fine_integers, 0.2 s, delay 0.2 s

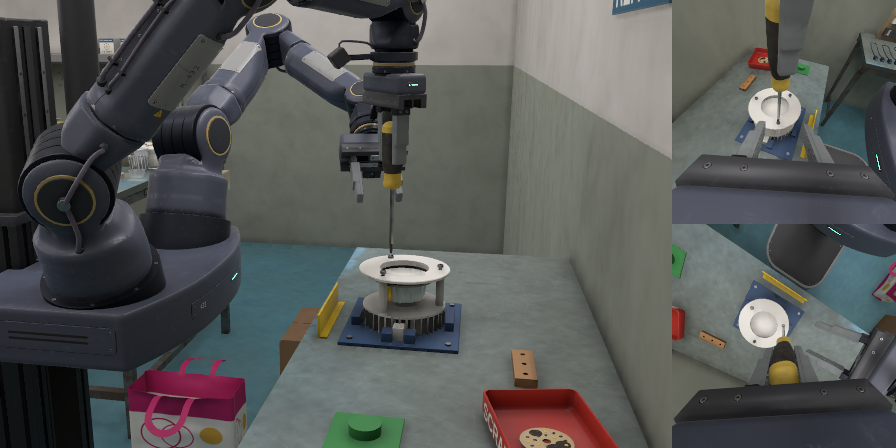R 432 69 254, 0 1 -100, -58 81 1, 29. L 405 129 182, 22 -79 -57, -96 -27 0, 52. Base. Camera 543 -1013 415, -17 95 -24, 98 18 0
43205,6888,25379,-9571,29857,114,2878,40481,12864,18159,18912,-14405,9860,5226,0,0,0

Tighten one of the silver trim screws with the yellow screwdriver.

43206,6897,24577,-5582,30803,233,0,40478,12870,18156,18910,-14405,9859,5227,-2,-3,1
